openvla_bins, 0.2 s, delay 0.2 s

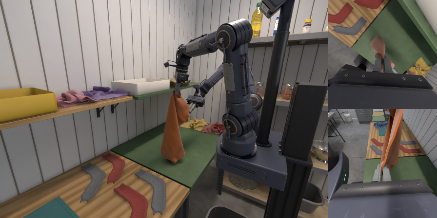R 164 14 1004, -52 70 -50, -81 -21 55, 4. L 72 -95 898, -18 91 37, -5 -39 92, 6. Base. Camera 585, 1 -96 -27

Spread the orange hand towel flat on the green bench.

133 111 129 144 135 123 15 129 124 122 126 142 136 15 128 128 128
